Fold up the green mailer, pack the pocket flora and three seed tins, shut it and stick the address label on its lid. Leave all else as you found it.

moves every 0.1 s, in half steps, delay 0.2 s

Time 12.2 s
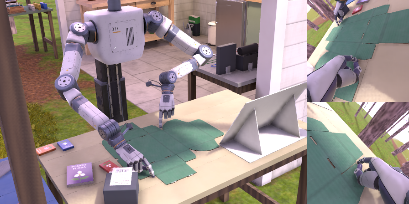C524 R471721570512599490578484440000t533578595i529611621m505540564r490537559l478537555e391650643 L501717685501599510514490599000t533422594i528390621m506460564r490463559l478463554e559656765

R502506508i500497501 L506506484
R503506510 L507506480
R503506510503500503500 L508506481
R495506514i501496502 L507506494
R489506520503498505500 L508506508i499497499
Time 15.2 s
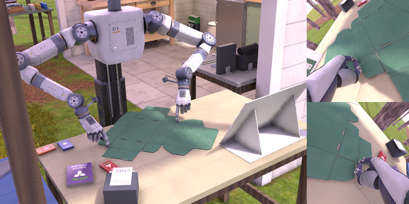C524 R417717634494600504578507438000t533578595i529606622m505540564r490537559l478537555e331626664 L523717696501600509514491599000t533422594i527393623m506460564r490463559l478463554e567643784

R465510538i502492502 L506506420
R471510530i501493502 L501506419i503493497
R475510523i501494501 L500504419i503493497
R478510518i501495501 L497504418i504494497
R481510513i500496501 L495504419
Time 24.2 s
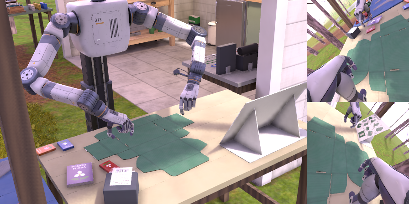C524 R454695602510599501599489511038t516510616i515583618m506543574r490540566l479539560e355637636 L526695654495600491541510590034t516488614i516421611m506457575r490460566l479461560e550626758

R499568490t499508498i500494500m500500498r500500498l500500498 L512568497499504498500e483528482
R502538491498496501500t500503499i500500499m500501500r499500500l501500500 L510538497t500498499m500500499e490514486
R501514496t501508496i501493496m500500499r500500499l500500499 L504514499500502500500t500499500e497504495
Rt500498499i500500498m500500501r500500501l500500501
R498500501t500498500m500500501
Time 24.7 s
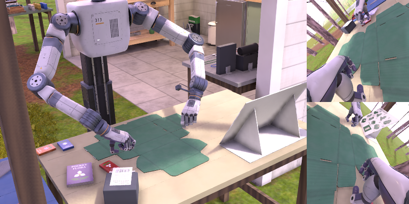C524 R454712601510599502599490514024t516521607i516575609m506544573r490540566l479539559e362645640 L528712654495599491543510589025t516481606i516426607m506457574r490460566l479461560e545635754

L500502500m500500501
R499516498 L502516499
R501534498 L500534500
R502540499 L501540502
R502532501 L500532500
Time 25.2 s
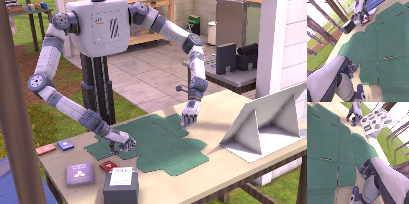C524 R454714600510599501599490514025t516520606i516575607m506544574r490540566l478539560e363645640 L528714654495599491544510589025t516480607i516426607m506457575r490460566l479461560e544636753

R501526502 L502524499
R501522502 L498520499
R500514500 L498514501
hold
hold
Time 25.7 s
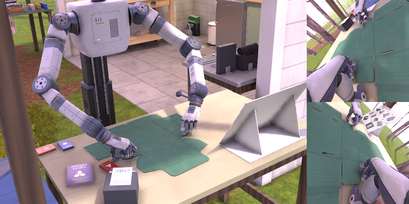C524 R454721600510599501599490514024t516520606i516575607m506544574r490540566l478539560e367648642 L528721654495599491544510589025t516481606i516426607m506457575r490460566l479461560e541640752

R505504505t501499501 L495504495
R510500508t500498501 L489500490t501501501
R515500510e503496497 L484500488
R515500509t501499501 L487500489
R510502508 L490500492t502500500
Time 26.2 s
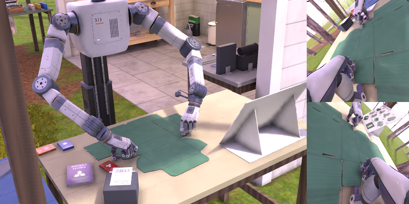C524 R455721601510600501599490514025t516519606i516575607m506544574r490540566l478539560e367648642 L526721653495600491544510589025t516480606i516426607m506457575r490460566l479461560e541640751

R508500506 L490500494
R508492506 L492492494
R508480506t502503499 L490478494
R511464510t503503498 L487460491t503498499
R516450514501502498500t503504498 L480448489498498501500
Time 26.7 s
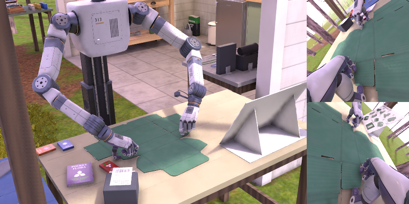C524 R456720602510600501599490514028t515517608i516575607m506544574r490540566l478539560e367647641 L526721652496600491544510589027t515483607i516426607m506457575r490460566l479461560e541640750

R528444521501508498500t504505497 L472446480498490501500t503496498
R540448525502516499500 L466448472499484502500t504496498e515474488
R550460532502518499500t505505498 L455460464501482502500e507484478
R557476537502520499500t505504498 L450474457501480502500t505496498
R560500538502520499500t504502499 L445498455501480502500
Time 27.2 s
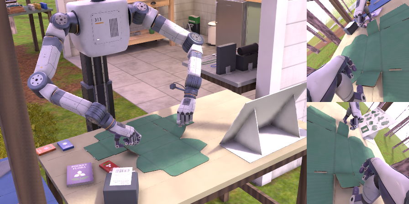C524 R461707605510599500599490507025t516519606i516575607m506544574r490540566l478539560e364644639 L521707649496599490538511592025t516481606i516426607m506457575r490460566l479461560e545634751

R559518536500520500500t503500500 L447518454500478500500t503499500
R552540532500520500500t500498502 L454540460502480499500t500501501
R542554526500520500500t498496503 L465556468500480500500t498504502
R534550520499520498500t498497502 L472550472498480501500t498503502
R521548515498520499500t498497501 L480548487498480499500
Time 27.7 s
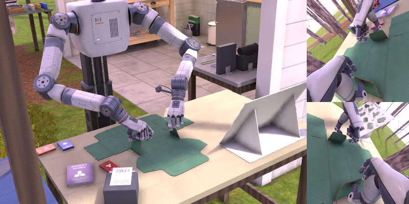C524 R475708613510600499599490490022t520522605i516575607m506544574r490540566l478539560e369647640 L509708638498600491521509597022t520478605i516426607m506457575r490460566l479461560e539639743

R511546512t498498501 L488546493t499502501
R507540504500506500500 L495542495500494500500t499502501
R504530499t499499501 L500528494500498500500t498501501
L499516496
R500512500
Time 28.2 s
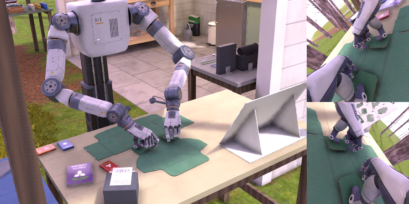C524 R479719616510599498597490479025t517519606i516575607m506544574r490540566l478539560e375653646 L505719635498599490510510599025t517481606i516426607m506457575r490460566l479461560e530648740

R497508497 L504508501t500501501
R484486488t501499501 L517484510
R469456475500498500500 L533454522t501501501
R458422468499496498500e448460466 L545422530498504501500
R448406468499492498500 L546408540500508500500
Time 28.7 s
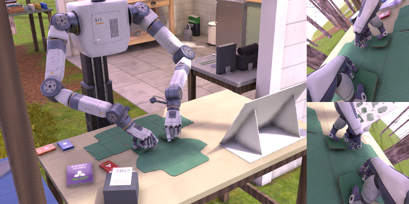C524 R477717615510600498597490479025t517519607i516575607m506544574r490540566l478539560e374653646 L507717636499600490510510599025t517481607i516426607m506457575r490460566l479461560e531648740

R437408481500490500500t499500500 L537410554500512500500t499499499
R430426500501488502500 L522426567500514500500
R421456529500488500500t499501499 L496456586500512500500
R413484556502488499500 L473484600500510500500e523470581
R410502573502488499500 L456502609502510501500e513478581
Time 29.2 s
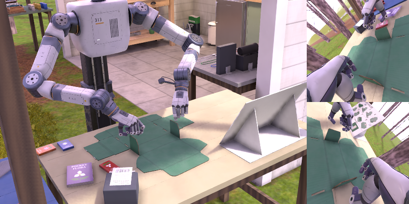C524 R462697611510599498599490486026t517519607i516575607m506544574r490540566l478539560e358642639 L516697649499599489518511598025t516481606i516426607m506457575r490460566l479461560e544636753

R412504575502490499500 L454504607502510501500
R412506575502490501500 L453506605501510502500
R414506574501490502500 L455506605501510502500
R412510575500490500500 L458510606500510500500
R415520572502492499500 L459518602500510500500
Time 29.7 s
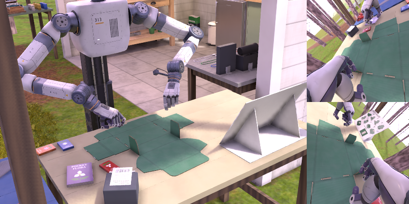C524 R442696627511599499599489495025t516520606i516575607m506544574r490540566l478539560e335635645 L506697674498599490526511596025t516481606i516426607m506457575r490460566l479461560e547630774

R432548557502494499500 L466548581
R452576539501496502500 L475576556502504501500
R475586523 L485586531
R490574509 L493574514
R495546505 L498546507
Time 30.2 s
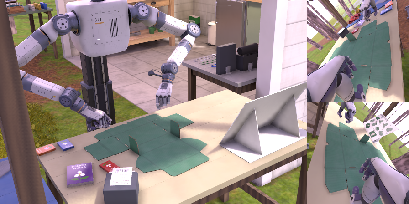C524 R422708644510599500599490501025t516520606i516575607m506544574r490540566l478539560e320628652 L496708697497599490532511594025t516481606i516426607m506457575r490460566l479461560e544628790

hold
hold
hold
R501514498 L499514498
R501528498500498500500 L499528498
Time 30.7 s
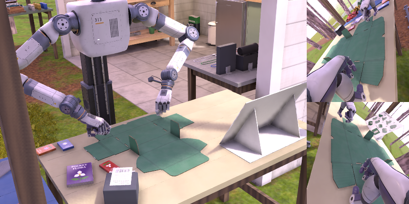C524 R421716645510599500599490501025t516520606i516575607m506544574r490540566l478539560e321632654 L496716699496599490532510594025t516481606i516426607m506457575r490460566l479461560e541633790

R499530498 L498530501
R499520498 L500520500
R505510505 L495510495
R513502509 L487504491
R515500510 L485500490
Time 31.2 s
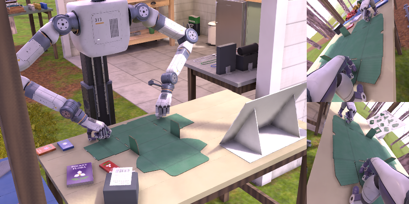C524 R421721644510599500599490502025t516520606i516575607m506544574r490540566l478539560e323634654 L496721698496599490532510594025t516481606i516426607m506457575r490460566l479461560e540635789

R513500509 L487500491t501500500
Rt501500500 L490500492
R508500506
R508492506t503502500 L492490494t503498500
R508480506t504502500 L492478494t504498500
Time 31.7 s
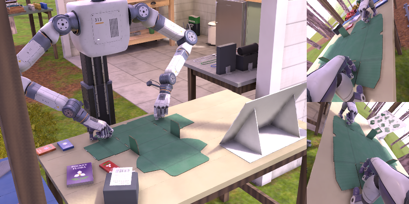C524 R423721646510600499600490502026t514518607i516575607m506544574r490540566l478539560e324636655 L494721697497600491533510594026t514482607i516426607m506457575r490460566l479461560e539638788

R512462507t505503499 L487460491
R518450514501502498500t505504498 L482448486498498501500t504496498
R526446520501508498500 L474444478498494501500t505496498e502502493
R536448528502512499500t506505497 L464446472499488502500t506495497e493516487
R548458535502516499500t507505498 L453456463499484502500
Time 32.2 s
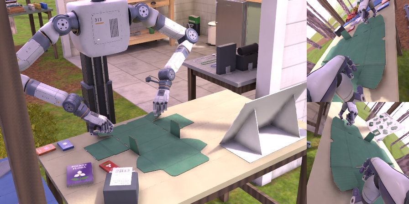C524 R425714646510600499600490502028t514516608i516575607m506544574r490540566l478539560e323634654 L493715696497600491532510594028t514483608i516426607m506457575r490460566l479461560e540635788

R555474537502516499500t508505498 L448472458499484502500t506495498
R560498538502516499500t506503499 L445498455501484502500t506498499
R557518537502516499500t504500501 L449518455500484500500
R550538532500518500500t501498502 L454538460499484498500t502502502
R540552527500516500500t498495503 L462550466499484498500t499505503
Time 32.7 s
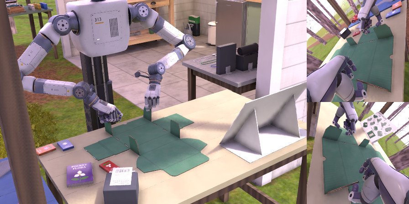C524 R437703655510599499599490490019t522525603i516575607m506544574r490540566l478539560e326643659 L481704687497599490521511597019t521475603i516426607m506457575r490460566l479461560e536644783

R532548520499516498500t497497502 L471548475500484500500t498503502
R521550515498514499500t497497501 L479550485500484500500t497503501
R511548510498510499500t497498501 L490548492t497502501
R507542504 L495542495t497502501e482514496
R504528501500500500500t498499500 L497528497
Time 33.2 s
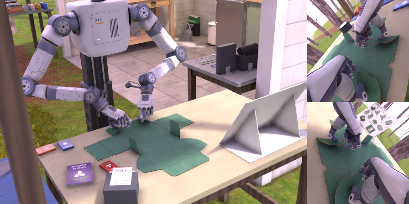C524 R445716660510599498597490477024t518520606i516575607m506544574r490540566l478539560e335658672 L473716680499600490507510599025t519480606i516426607m506457575r490460566l479461560e522658778

Rt498499500
R500512500 L501512498
R499508496t501499501 L504508501t500500501
R486486487 L517486508t501500501
R471460477 L532460519
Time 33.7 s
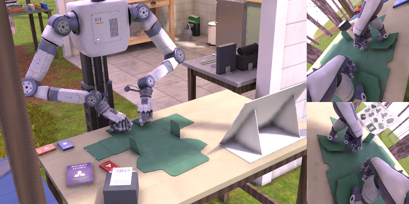C524 R446719661510599497597490476025t515519606i516575607m506544574r490540566l478539560e337660674 L472719680499600490507510599025t516481606i516426607m506457575r490460566l479461560e520660777

R461430469499498498500t501499501 L541430529498502501500
R454416467500494500500 L545416536498506501500
R450414459500490500500t499500500 L553414536500512500500
R452426451500484500500 L564426531500516500500t499500499
R457458431500480500500t499501499 L580458520500520500500
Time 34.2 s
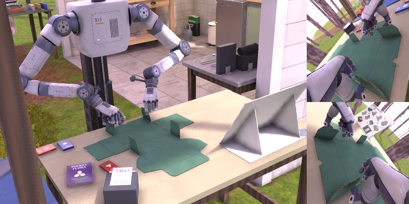C524 R437705654510599498597490479026t517519607i516575607m506544574r490540566l478539560e329651667 L481705686499599490510511599025t517481607i516426607m506457575r490460566l479461560e529652783

R458488412502476499500 L595488514500524500500
R459508399502476501500 L606508509502524499500
R463512398500476500500 L605512506501524502500
R468514411500478500500 L596514504501522502500
R472514425502482499500 L583514503500518500500e529440484
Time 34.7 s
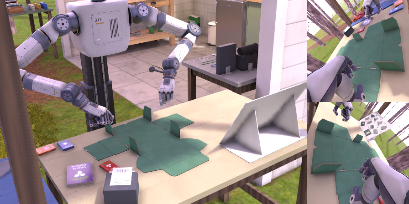C524 R427698637510600499599490495025t516520606i516575607m506544574r490540566l478539560e322629652 L501698691498599490526510596025t516481606i516426607m506457575r490460566l479461560e545628789

R476518434502482499500 L571518504500516500500
R480538439499482498500 L566538501500516500500
R484560446499484498500 L558560499500516500500
R490570461500488500500 L541570498500514500500
R495564474501490502500 L524564498500510500500
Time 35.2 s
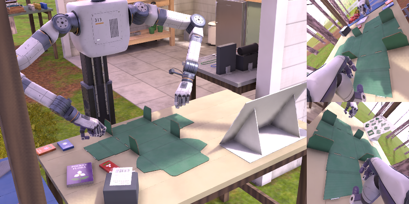C524 R420705616511599502598489514025t516520606i516575607m506544574r490540566l478539560e325628647 L523705691496599491543510590025t516481606i516426607m506457575r490460566l479461560e551615785

R497540490 L510540499
R497516497498498501500 L504516501
R498502501
hold
hold
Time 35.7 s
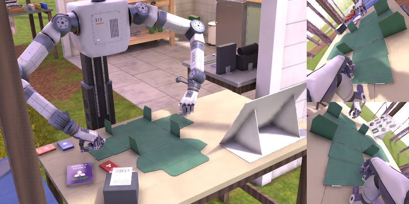C524 R418716611510599502598490519025t516520606i516575607m506544574r490540566l478539560e332637648 L528716691495599491548510587025t516481606i516426607m506457575r490460566l479461560e550622781

R502512499 L500512500
R502526499 L500526500
R501530502 L498530501
R500522500 L498522499
R505512503 L495510495
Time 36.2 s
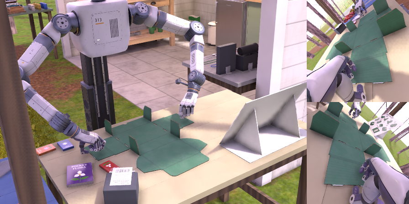C524 R419718611510599502598490519025t516520606i516575607m506544574r490540566l478539560e333638648 L528718691495599491548510587025t516481606i516426607m506457575r490460566l479461560e549624780

R510504508 L490504492
R513500511t501500500 L487500489
R515500510 L485500490
Rt501500500 L490500492t502499500
R510500508
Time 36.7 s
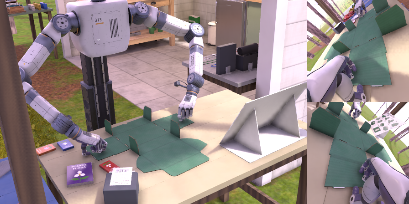C524 R420721612510600502598490519025t516519606i516575607m506544574r490540566l478539560e335640648 L526721690496600491548510587026t516482606i516426607m506457575r490460566l479461560e548626778

R508494506 L492492494499500502500
R508484506t502503499 L490482494t503497499
R510470508 L490470492e510478497
R513460511t503504498 L485462491t503496498
R521456515t503505498 L480456487t503495497
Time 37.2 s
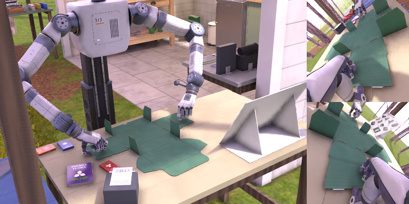C524 R421719613510600502598490519028t515516608i516575607m506544574r490540566l478539560e334639648 L526719689495599491548510587027t515483608i516426607m506457575r490460566l479461560e549625779

R524458519t504505497 L475458484t504494497
R528462521t504506497e495482489 L472460479
R533468524t505506497 L467466476
R539474529 L461472471
R542480532 L459480469t503497499
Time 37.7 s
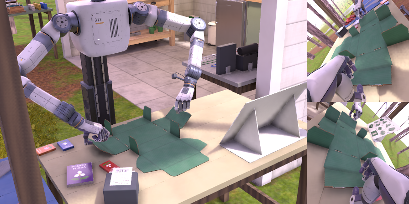C524 R424708615510600501598490520025t516519606i516575607m506544574r490540566l478539560e332634646 L522708687496599491548510587025t516481606i516426607m506457575r490460566l479461560e551619778

R544490534t503501500 L456488468
R544496534t502499501 L456496468
R544506532t501498502 L455504469t501500501
R539512531t500497502 L459512471t501501501
R526514520 L472514480t500502502
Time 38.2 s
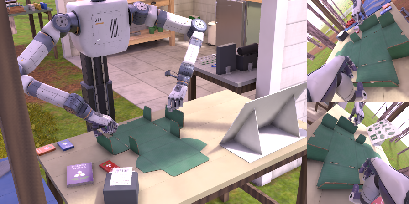C524 R434702623510600502598490519021t519523604i516575607m506544574r490540566l478539560e334634644 L512702679495599491548511587021t519477604i516426607m506457575r490460566l479461560e552620773

R508512508t498496502 L492510494t499504502
R480508487t498495502 L519508516t498505502
R457502470t498497502 L542506534t498505502
R441494456 L561494544t498503501
R439484456500504500500 L562484546500498500500t499501501
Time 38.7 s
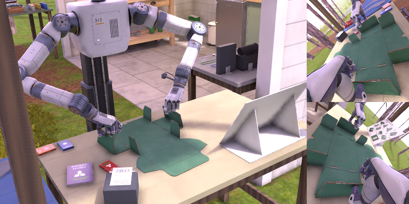C524 R438704625510599502598490519025t518519606i516575607m506544574r490540566l478539560e337636644 L509704677495599491548510587024t518480606i516426607m506457575r490460566l479461560e551623770

R472462480500508500500 L528462521500492500500e508460529
R511442512500510500500t500501499 L485442491500490500500t500499500e504478509
R537446530500510500500 L460446473500490500500t500499499e502496491
R540466533500510500500t500501499 L456466472502490499500
R526486522 L470486481
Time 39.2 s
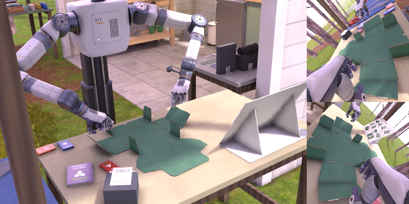C524 R429697619510599501598490515026t517518607i516575607m506544574r490540566l478539560e330630645 L518697684495599490544511589026t516482607i516426607m506457575r490460566l479461560e553614778

R511496510 L487496491
R502500501
hold
hold
R500500500 Lt501501503i500497505m500500502r500500501
Lt501507512i500488514m499499518r500502510l500500502
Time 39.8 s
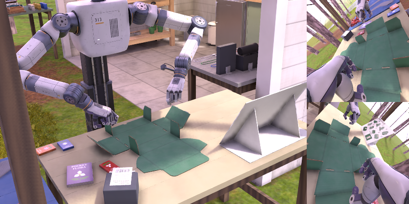C524 R434693624510599501599490510025t517519606i516575607m506544574r490540566l478539560e331629644 L511693680496600491540510591025t516481606i516426607m506457575r490460566l479461560e553616776

Lt500518517i501477517m498479540r499492536l501501523
Lt498526513i503475510m498446545r497459553l497480545
Lt499522505i505486503m499447529r498441543l491447542
Lt499513499i504493499m500464509r499448518l492437518
Lm500482500r500475501l494456497
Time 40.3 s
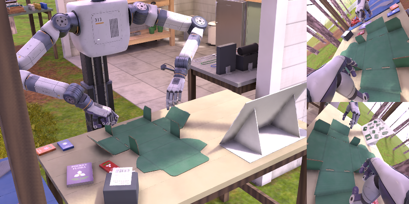C524 R434693624510599501599490511025t517519606i516575607m506544574r490540566l478539560e331629644 L511693680496600491540510591066t516499624i517401625m504436616r489451605l480461586e553616776

Lm500490500r500485498l501484494
Ll501495497
R498500515498496501500t500505500i500495500 L488498487500502500500t499483501i500512501m500512500r500509499l501510504
R493502543492490500500 L468498463504506499500m500512500r500511499l500511505
R488502571486482502500i500495500 L446498438505510497500t500485501i500513500m500511500r500510499l500512504
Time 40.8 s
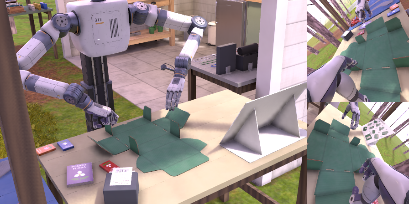C524 R434693624510599501599490511025t517519606i516575607m506544574r490540566l478539560e331629644 L511693680496600491540510591096t515511623i521395624m504394625r488394622l472400605e553616776

R485502591482476503500i500495500 L434496420507512496500t500487500i500511500m500512500r500511500l500512501
R485502599480474503500 L428500414509512496500t500486500i500512500m500512500r500512500l500510500
R484504604480474501500t500502500i500498500 L428512414509514496500t500487500i500512500m500512500r500512500l500508499e474532379
R485506599480476501500t501503500 L441540426507512496500t500496500i500511500m500512500r500512500l500502499
R486514588484478502500t500501499i500497499r500500499l500500499 L464572449503510497500t500498500i500505500m500505500r500505500l500502500
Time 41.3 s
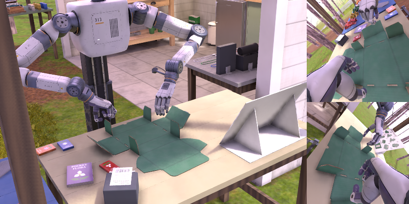C524 R431693644509599488595495529016t517524606i517567608m506544574r490540566l478539560e326628647 L496693662498600497549503587054t515485624i521417625m504416625r488416622l473421610e550624757

R489528569488482503500t500502500i500499500r500500499l501500500 L480590472501508498500t500498500i500504500m500505500r500505500
R494546541492490502500t500502499i500497499m500500499l501500499 L495584487t500494499i500503499m500501499
R497556519496496501500t500501500i500501500m500500501r500500501l501500500 L500560494498502501500t500498500i500502500m500503500
R499558504m500500501 L502530499t501493499i500504499m500503499
R500542500m500500501l500500501 Lt500502500i500499500m500499500
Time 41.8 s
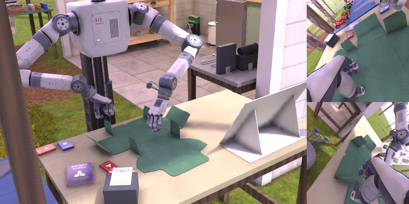C524 R429698660510597478590500543012t517527606i517565607m506544574r490540566l479539559e324632652 L489709653500600501555499583039t515480624i521426625m504425625r488425622l473424609e542633739

R500520500 L501500502i500499500m500500501
Lm500500501
L500500500m500501500
hold
Rt500504501i500496501
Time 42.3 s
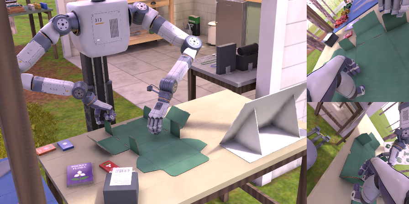C524 R428707661510597478590500544012t517527606i518566607m506543575r490540567l479539560e325636654 L489713653500600500556500583038t515480624i521427625m504427626r488426622l473424609e541635739

hold
Rt501504500i501495500
Rt501503500i501494500
hold
Rt500498500i500495500
Rt499496500i500495500
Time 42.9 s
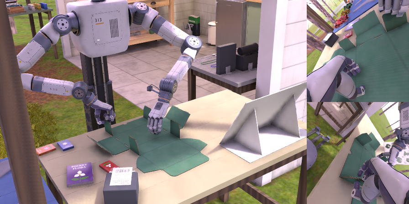C524 R429707661510597478590500544005t518532607i518561608m506543575r490540567l479539560e325636654 L489712653500600500555500583038t515480624i521427625m504427625r488426622l473424609e541635739

Rt500496500i501495500
Rt500498500i501495500
Rt500504499i500497498m500500499r500500499l500500499
Rt500505500i500498499m500500499
Rt500505500m499500500
